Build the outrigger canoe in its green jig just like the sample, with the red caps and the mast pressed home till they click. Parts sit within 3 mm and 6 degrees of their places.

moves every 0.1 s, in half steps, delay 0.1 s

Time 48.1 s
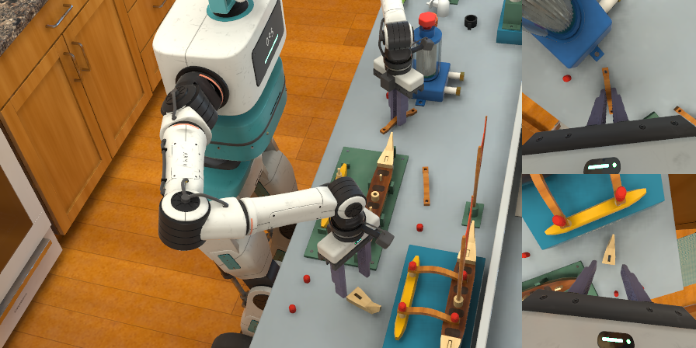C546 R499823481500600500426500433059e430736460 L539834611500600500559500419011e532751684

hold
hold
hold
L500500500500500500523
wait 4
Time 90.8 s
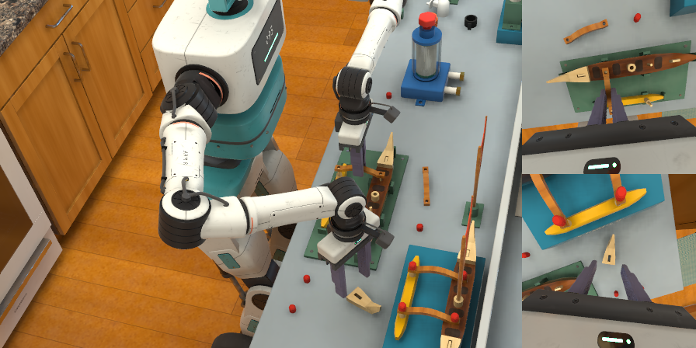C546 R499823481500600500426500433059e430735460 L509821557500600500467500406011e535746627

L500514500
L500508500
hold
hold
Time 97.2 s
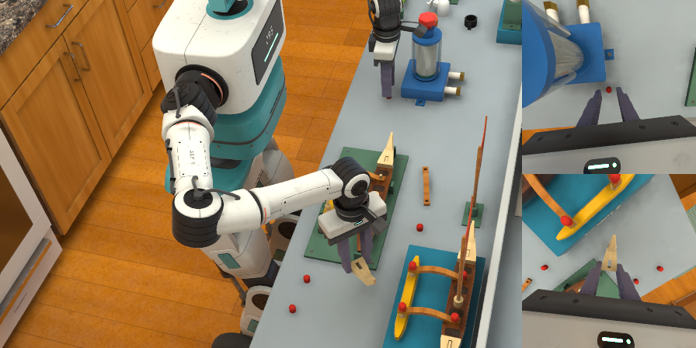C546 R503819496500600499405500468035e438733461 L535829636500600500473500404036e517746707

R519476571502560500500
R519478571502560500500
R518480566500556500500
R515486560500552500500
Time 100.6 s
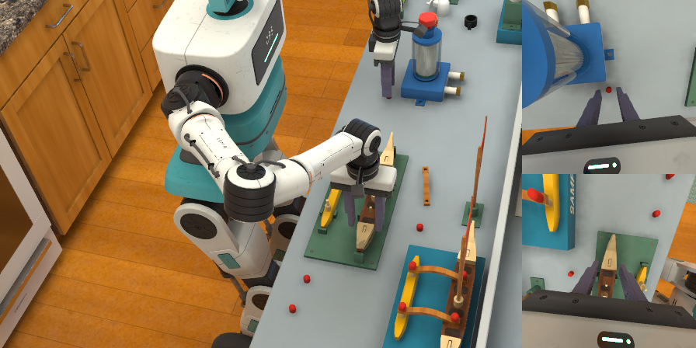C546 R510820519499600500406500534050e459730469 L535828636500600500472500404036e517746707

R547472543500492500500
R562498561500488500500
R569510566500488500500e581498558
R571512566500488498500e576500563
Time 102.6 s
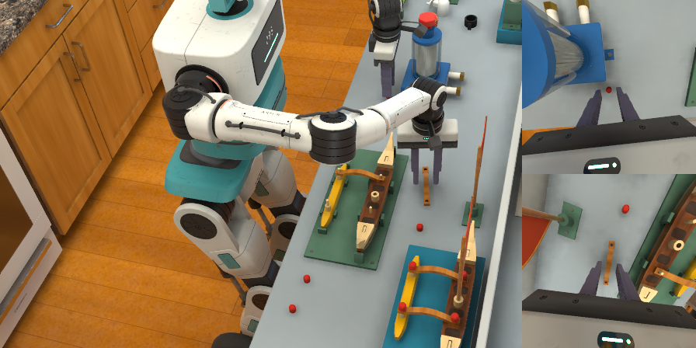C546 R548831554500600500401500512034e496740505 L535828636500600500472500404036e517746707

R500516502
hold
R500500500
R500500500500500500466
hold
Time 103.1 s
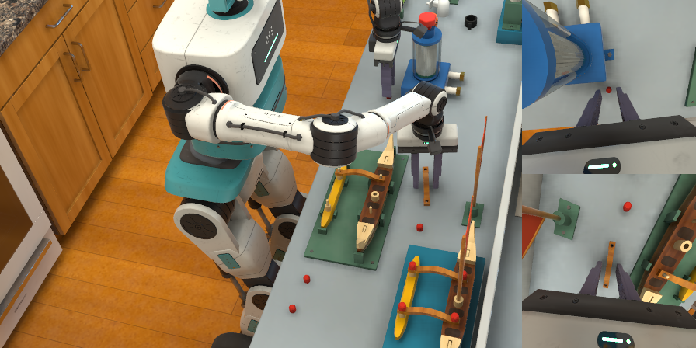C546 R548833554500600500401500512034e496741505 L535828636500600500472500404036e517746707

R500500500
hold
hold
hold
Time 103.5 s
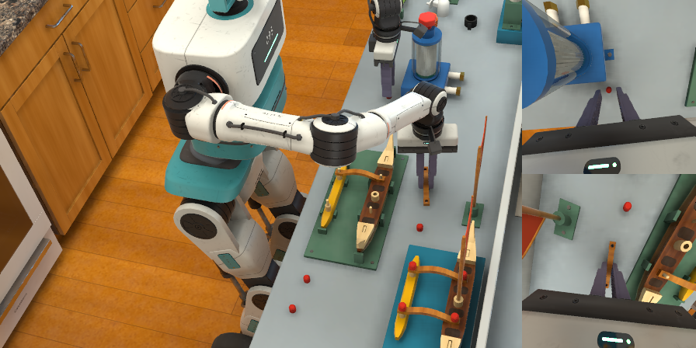C546 R548833554500600500401500512011e496741505 L535828636500600500472500404036e517746707

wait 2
R500486500
R498468500500498500500
R489444496500490500500
R476426487500478500500
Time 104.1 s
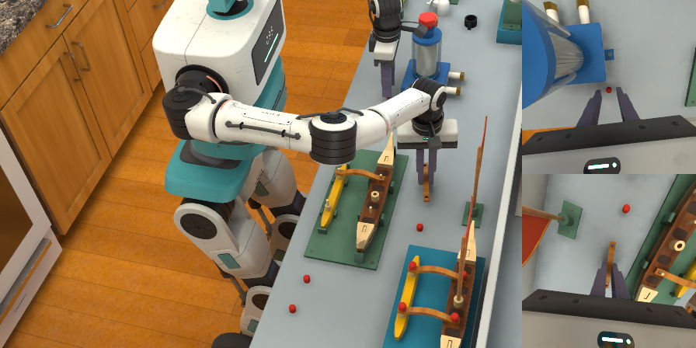C546 R547826554500600500400500509011e495737503 L535828636500600500472500404036e517746707

R453424477500462500500e468448453
R435436469500446502500e459452446
R429452468500438502500
R431466467500436502500
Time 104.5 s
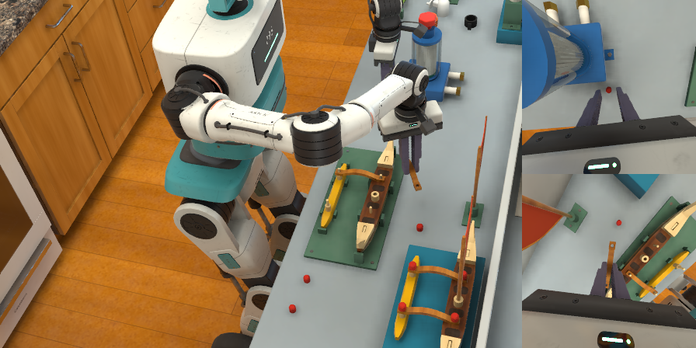C546 R534812548501600500404501471011e486728491 L535828636500600500472500404036e517746707

R431480467500436502500
R429492466500436502500
R423498465500438502500
R421498467500438502500
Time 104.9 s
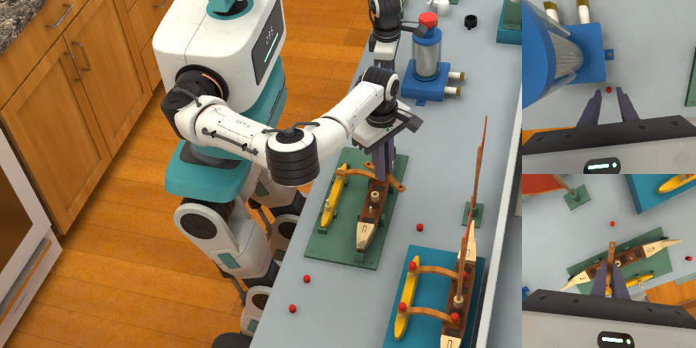C546 R518809540501600501429501429011e475727479 L535828636500600500472500404036e517746707

R423500467498440502500
R430504471498446502500e451502466
R449518478500460502500e464504477
R468530488500476502500 Le503496496
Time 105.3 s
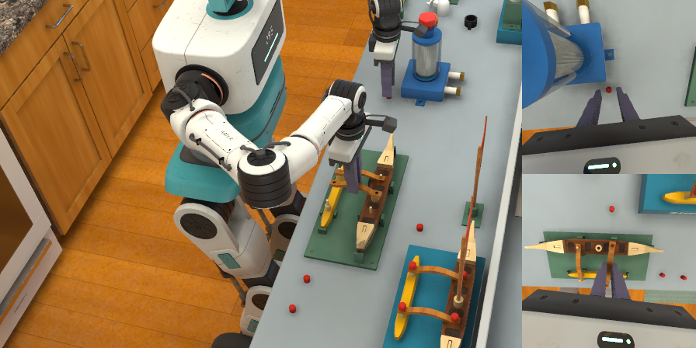C546 R503811534501600500462501407011e464728471 L535828636500600500472500404036e517746707

R485532495500488502500
R496528497
R502516500
hold
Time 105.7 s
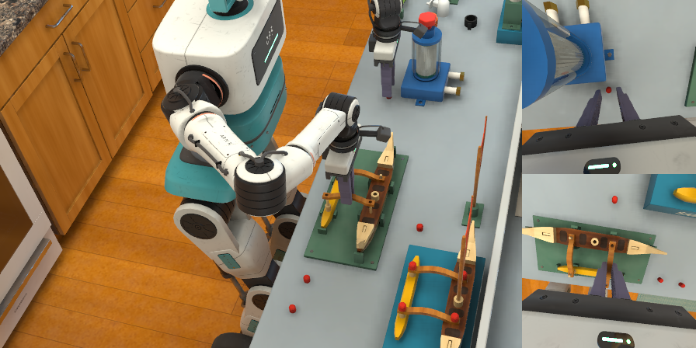C546 R501816534500600500467500405011e464731471 L535828636500600500472500404036e517746707

R500500500
hold
hold
R500504500
R500508498498502500500
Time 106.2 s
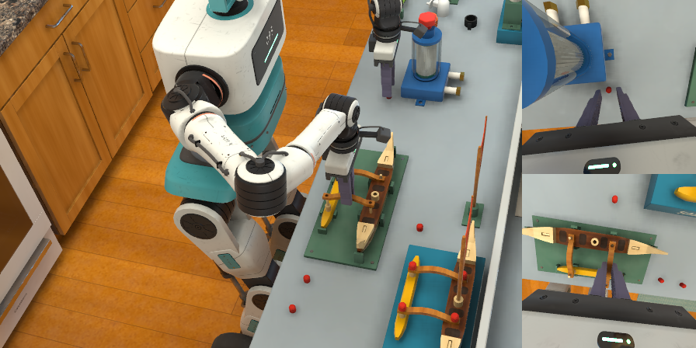C546 R501817534500600500467500406011e464731471 L535828636500600500472500404036e517746707

R500512498
R500516500
R500518502
R500518500
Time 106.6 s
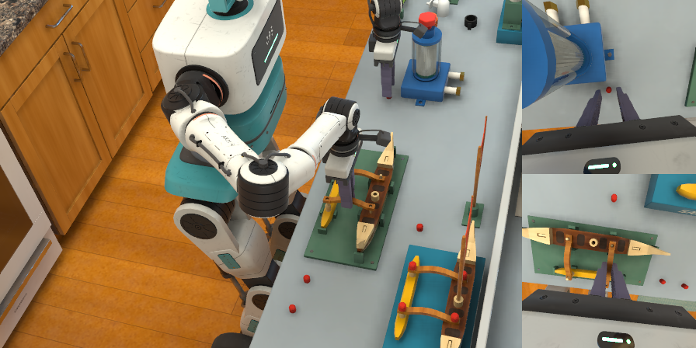C546 R501820533500600499466499406011e465733471 L535828636500600500472500404036e517746707

R500514500
R500512500
R500508500
hold
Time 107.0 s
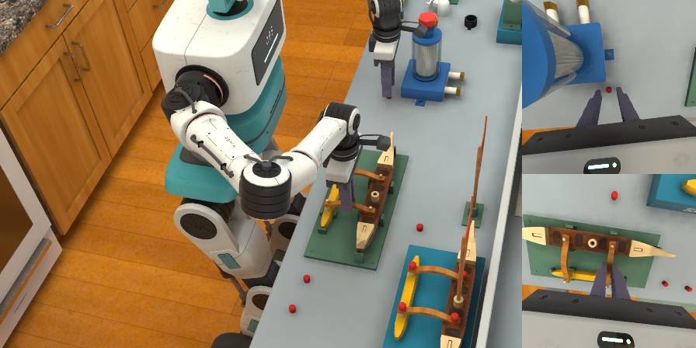C546 R501823533500600499466500406011e465734471 L535828636500600500472500404036e517746707

hold
R500500500500500500515
hold
hold
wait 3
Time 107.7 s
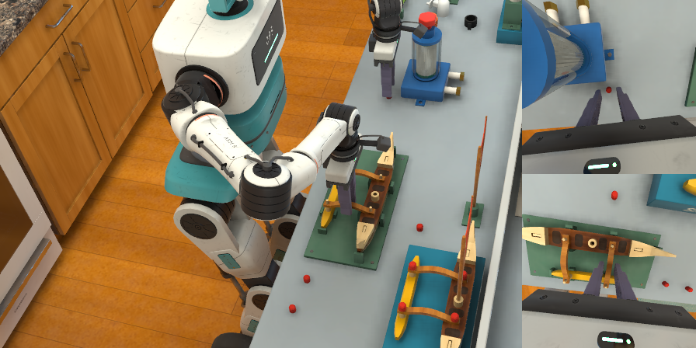C546 R501823533500600499466500406026e465734471 L535828636500600500472500404036e517746707

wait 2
R500486500
R498472498500500500510
R487460481
R471458460
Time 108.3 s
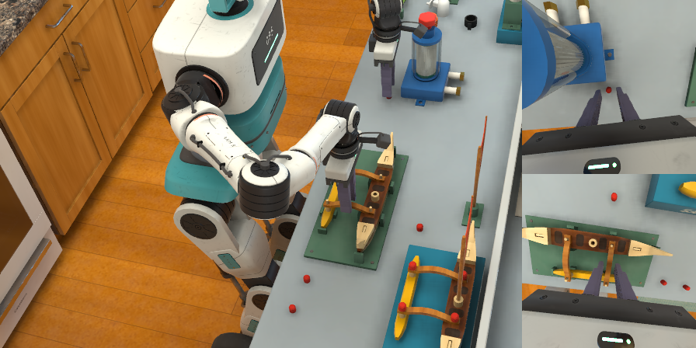C546 R501819533500600499466500406026e462732470 L535828636500600500472500404036e517746707

R457480437500502500500
R446506419
R443518414e377524463
R441518414500502502500e376526477
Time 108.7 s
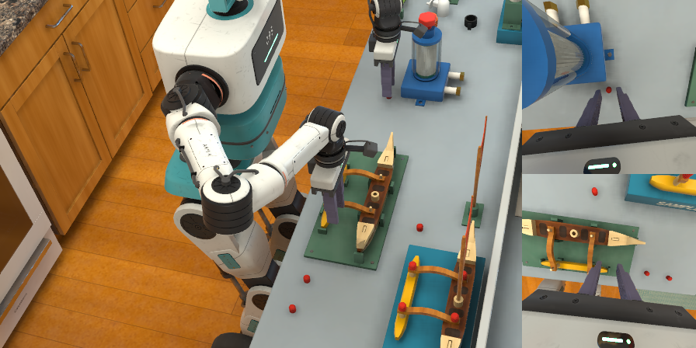C546 R490816518501600500466500406036e438735461 L535828636500600500472500404036e517746707

R441518414e374532488
R445520416500502500500
R452530430
R465540449498502502500
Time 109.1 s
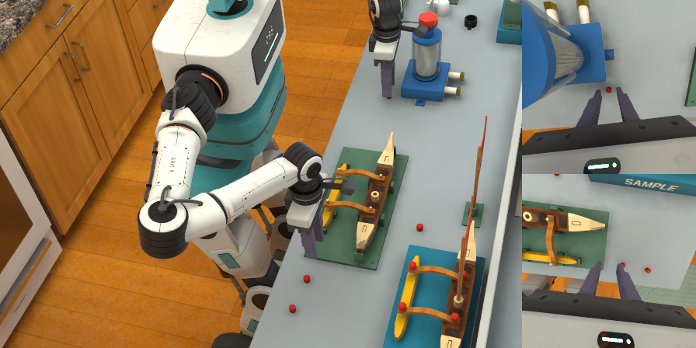C546 R478820499501600501464501407036e411742461 L535828636500600500472500404036e517746707

R483540472
R496532491
R498518500
hold
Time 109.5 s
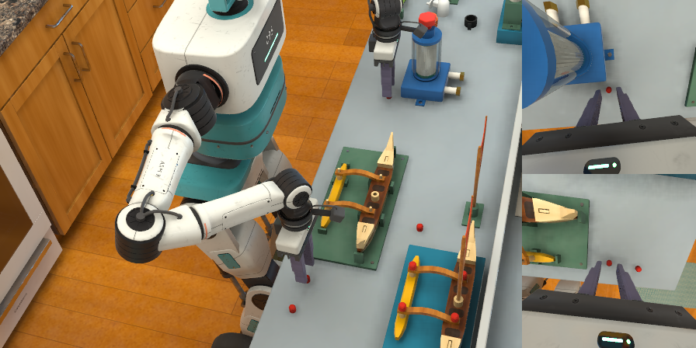C546 R474828494500600500464500407036e409743462 L535828636500600500472500404036e517746707

hold
hold
R502510500
R502520498
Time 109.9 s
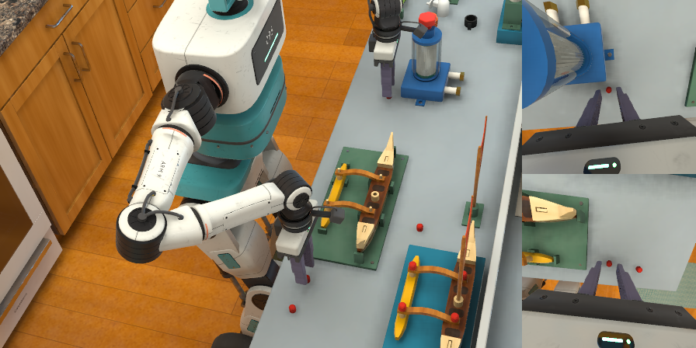C546 R474829494500600500464500407036e409743461 L535828636500600500472500404036e517745707

R502524498
R500520500
R500512500
R500504500
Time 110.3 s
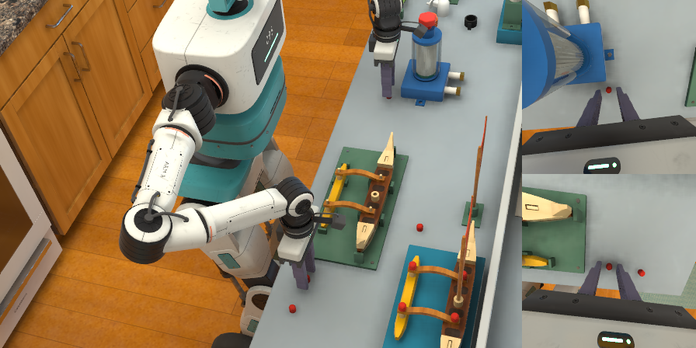C546 R475833494500600500464500407036e411744461 L535828636500600500472500404036e517745707

hold
R500500500500500500464
hold
hold
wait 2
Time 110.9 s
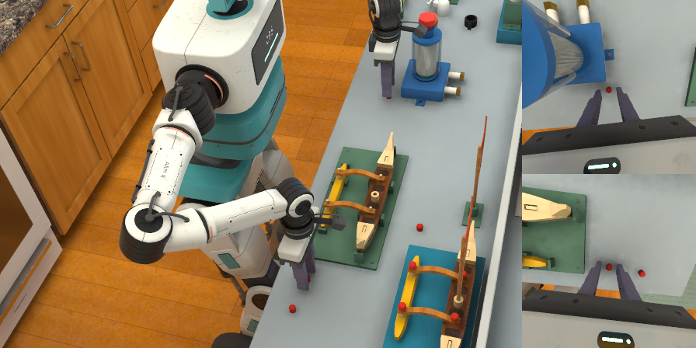C546 R475834494500600500464500407028e411744461 L535828636500600500472500404036e517745707

hold
hold
hold
R504494511
R509486526
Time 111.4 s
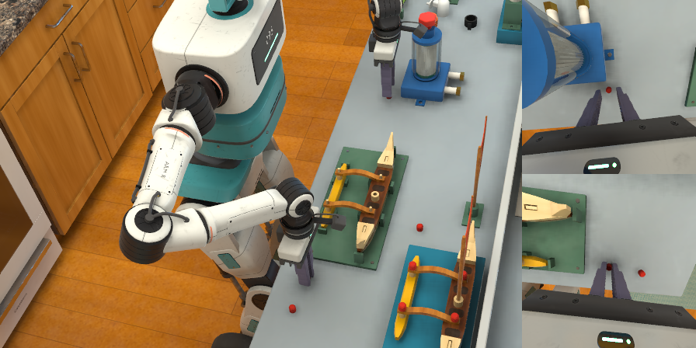C546 R475833494500600500464500407013e412744461 L535828636500600500472500404036e517745707

R515472548500498500500
R522462567e564480494
R526456580502498500500e586468498
R528452587502498500500e601466505
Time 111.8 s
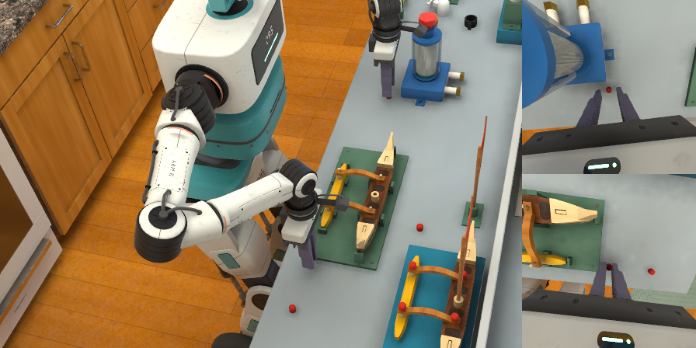C546 R479826506500600500465500406013e426739460 L535828636500600500472500404036e517745707

R530450589502498500500
R528450589502498500500
R527454584502498500500
R526460578502498500500
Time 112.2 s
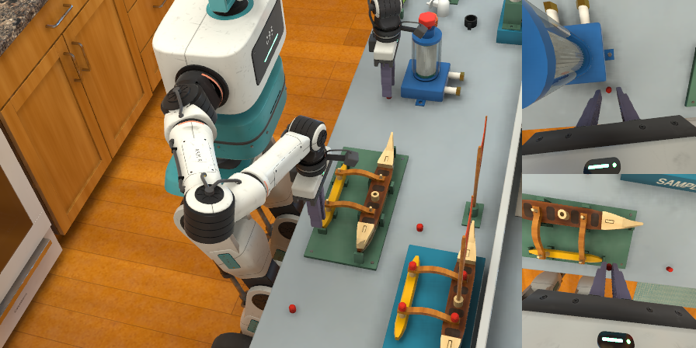C546 R485815526500600500466500406013e450731464 L535828636500600500472500404036e517746707

R521484559
R513510539e547490523
R505524519e526504513
R501524504500498498500e509512504
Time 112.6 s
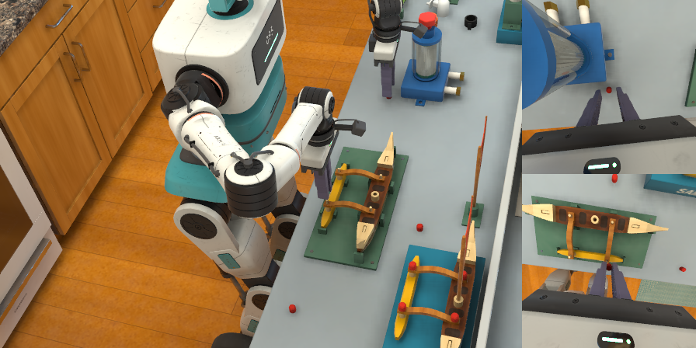C546 R489814537500600500467500406013e462729470 L535828636500600500472500404036e517745707

R500516500
R500506500
hold
hold
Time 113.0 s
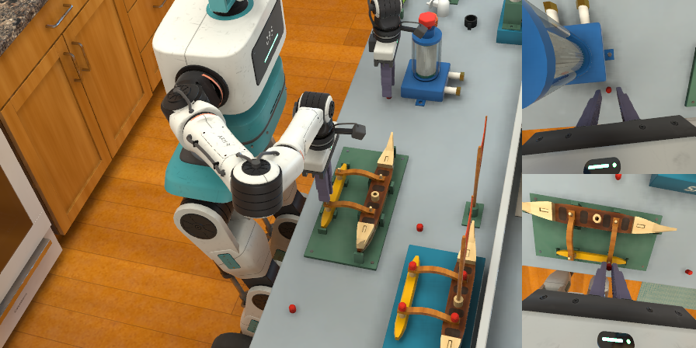C546 R489817538500600500467500405013e462730470 L535828636500600500472500404036e517746707

R502506498
R504512499
R502514500
R502512500
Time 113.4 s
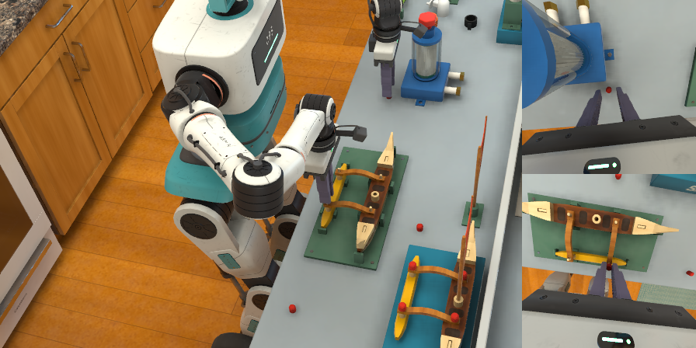C546 R490819537500600500467500405013e463732470 L535828636500600500472500404036e517746707

R500508500
hold
R500500500
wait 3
R500504500
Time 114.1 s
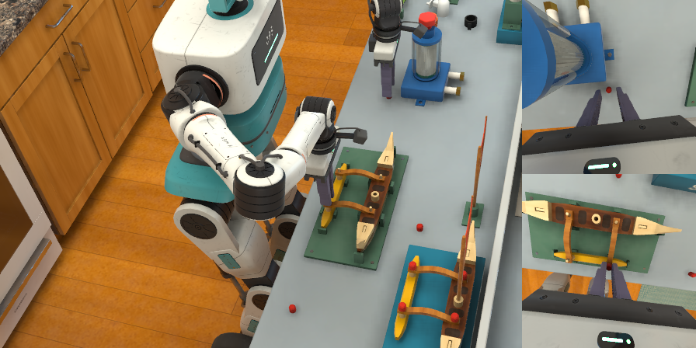C546 R490820537500600500467500405013e463732470 L535828636500600500472500404036e517746707

R500510500
R500514500
R500514500
R500516500
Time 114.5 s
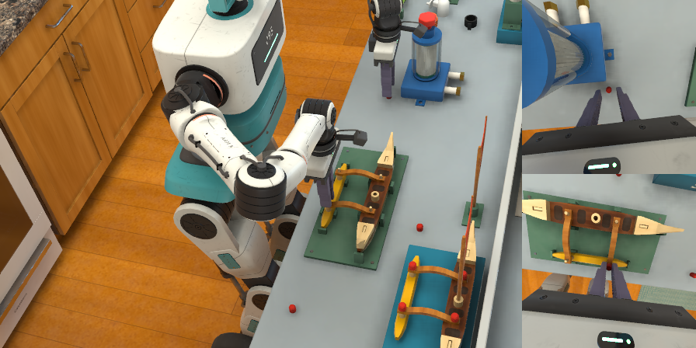C546 R490821537500600500468500405013e463733470 L535828636500600500472500404036e517746707

R500518500
R500514500
R500504500
R500496500
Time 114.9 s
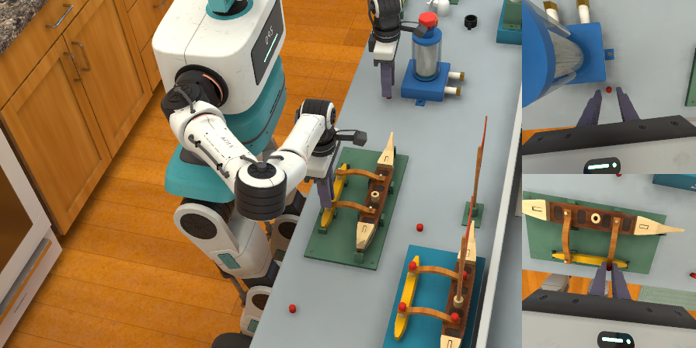C546 R490821537500600500467500405013e463733470 L535829636500600500472500404036e517746707

R500490500
hold
R500496500
hold
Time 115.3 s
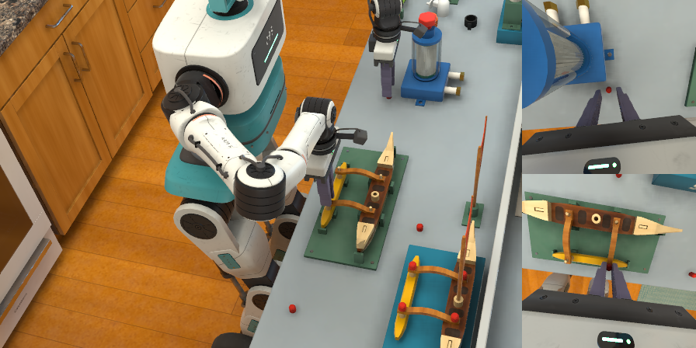C546 R490820537500600500467500405013e463733470 L535828636500600500472500404036e517746707

hold
R500504500
R500508500500500500515
R500506500
hold
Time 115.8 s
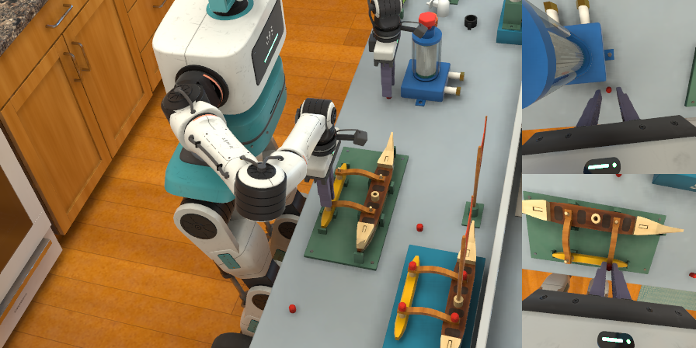C546 R490821537500600500467500405026e463733470 L535828636500600500472500404036e517746707

hold
hold
hold
R500488500
R498474498500500500508
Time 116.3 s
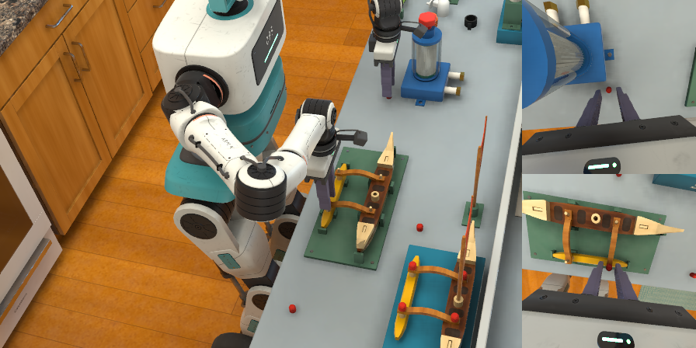C546 R490820537500600500467500405028e463733470 L535828636500600500472500404036e517746707

R493460482
R485456461
R476476434e413494467
R467502416
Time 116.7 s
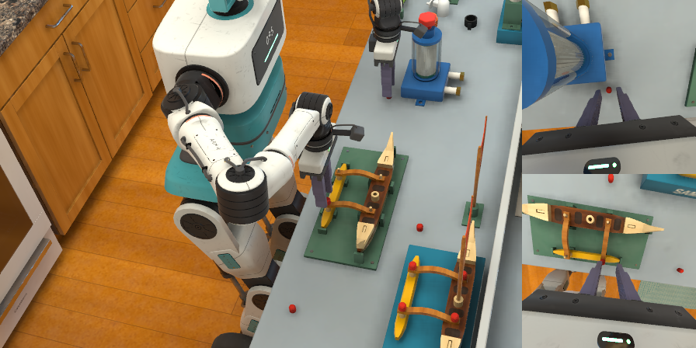C546 R486813529500600500467500405036e450730465 L535828636500600500472500404036e517746707

R466514408
R465516406
R465516406
R463516405
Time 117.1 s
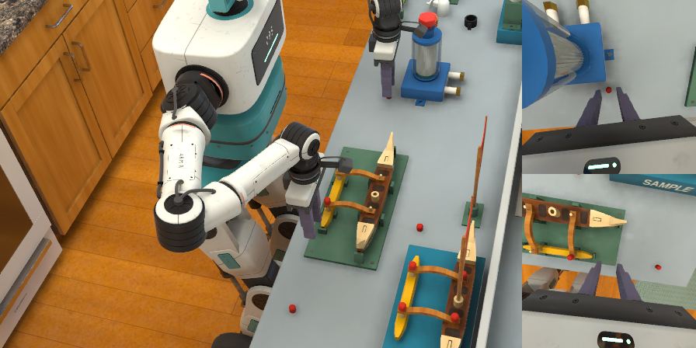C546 R479816509501600501468501405036e421738460 L535828636500600500472500404036e517746707

R465514406
R465514406
R465514406
R466518410e434524526
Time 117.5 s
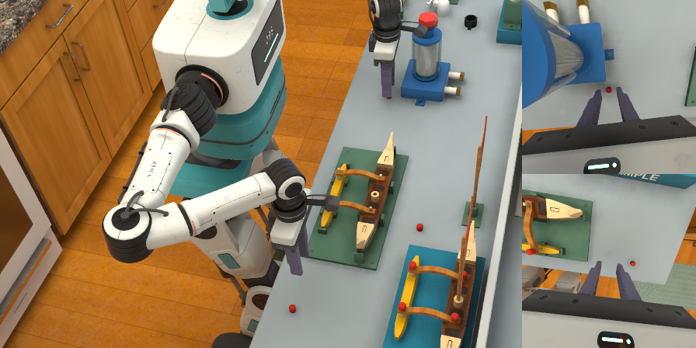C546 R471819488501600501467501405036e399746465 L535828636500600500472500404036e517746707

R473530426e456520520
R481538448e477510512
R491536474e493502505
R497530493e504498499
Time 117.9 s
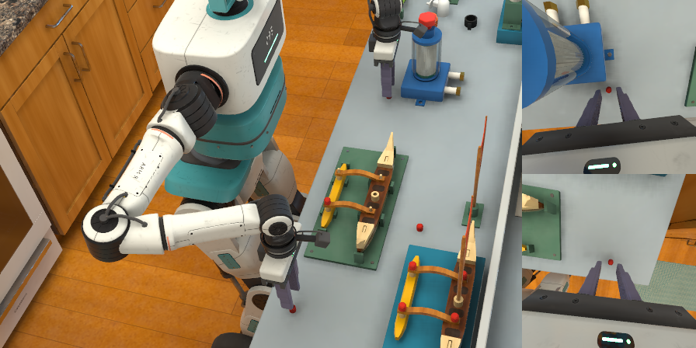C546 R466826476500600501468501405036e392748468 L535828636500600500472500404036e517745707

R502516498e502500498
hold
hold
hold
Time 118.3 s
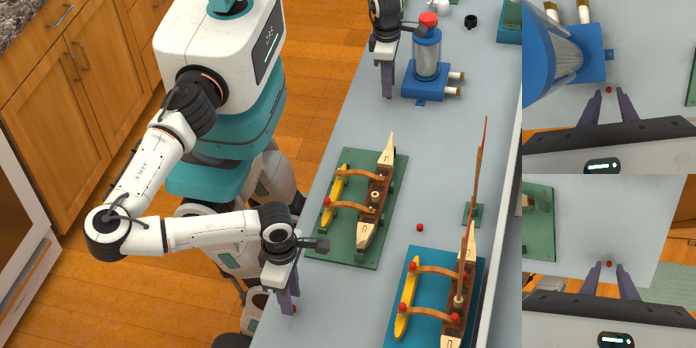C546 R466828476500600500467500405036e392748468 L535828636500600500472500404036e517746707

R500510500
R500520500
R500524500
R502522500
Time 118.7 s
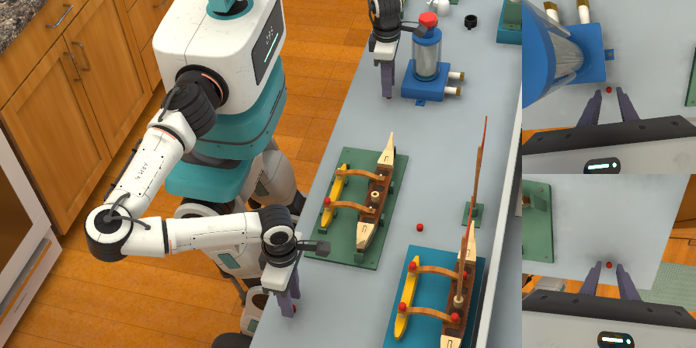C546 R466832476500600500468500405036e393748467 L535828636500600500472500404036e517746707

R502512500
R500504500
hold
R498500500500500500464
hold
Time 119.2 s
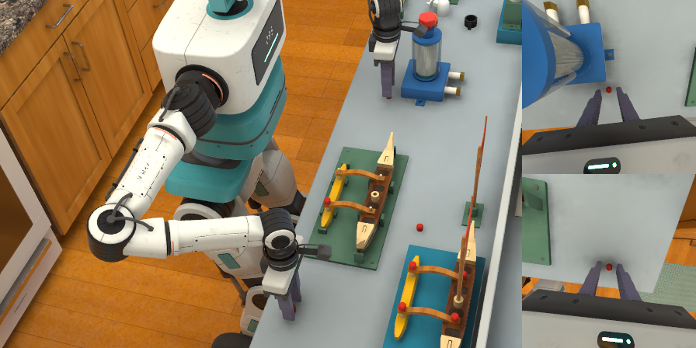C546 R466834476500600500467500405036e394748467 L535828636500600500472500404036e517746707

hold
hold
hold
hold
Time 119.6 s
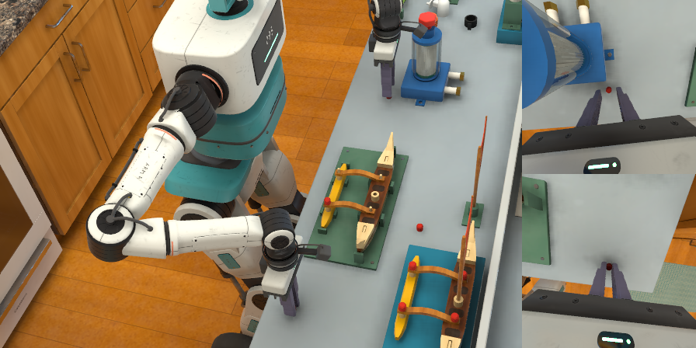C546 R466834476500600500467500405013e394748467 L535828636500600500472500404036e517746707

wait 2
R502488500
R504472503
R510454512
R521444526
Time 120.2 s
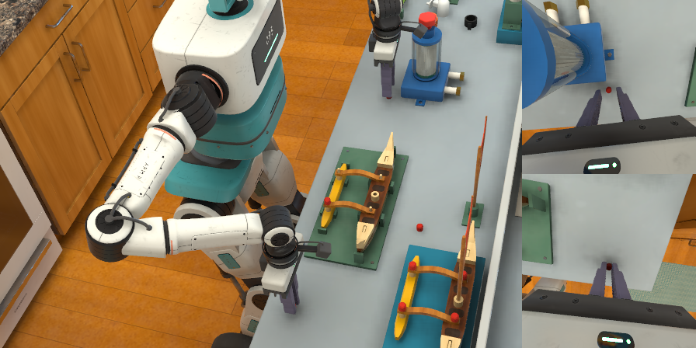C546 R467829476500600500467500405013e393748467 L535828636500600500472500404036e517746707

R542454549
R557470566
R566478573
R565482575
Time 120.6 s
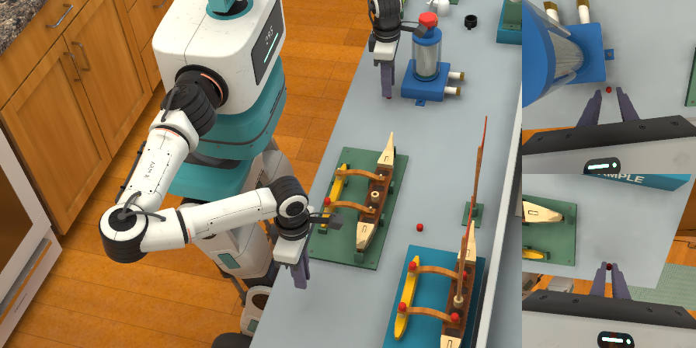C546 R477820488500600499467499405013e410742461 L535828636500600500472500404036e517746707

R563482575e608462490
R565480575e614458501
R566480573e612462511
R564480573e606466520
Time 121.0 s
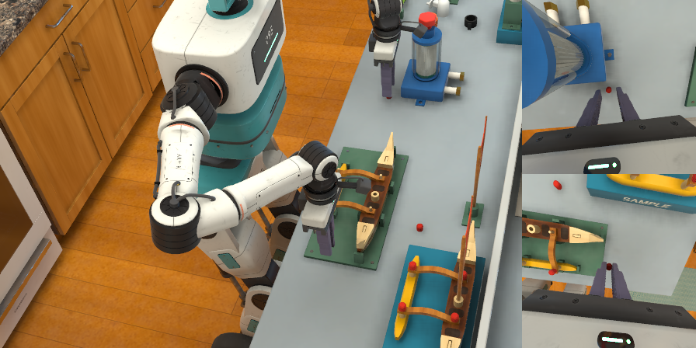C546 R491816504499600499467499405013e436734461 L535829636500600500472500404036e517746707

R565480575e605472528
R564480573e601476537
R560484570
R553488563
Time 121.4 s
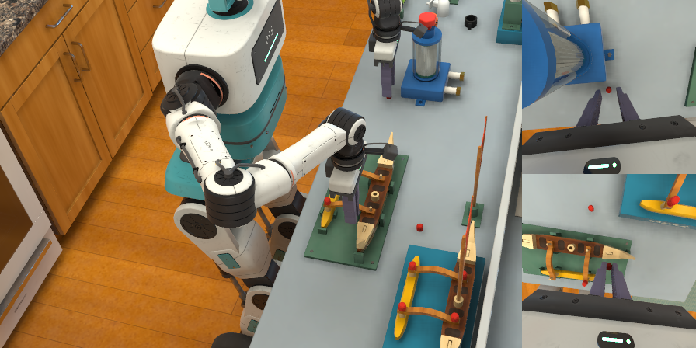C546 R506812521500600499467499405013e458728468 L535828636500600500472500404036e517746707

R537506544
R522524523
R509530508
R502526502
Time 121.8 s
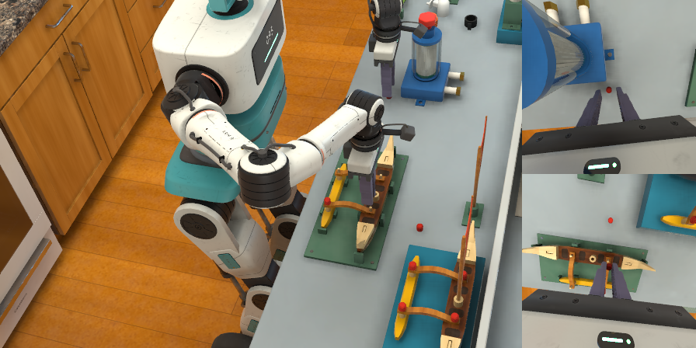C546 R513814529500600500467500405013e467729473 L535828636500600500472500404036e517746707

R500516500
hold
hold
hold
R500504500
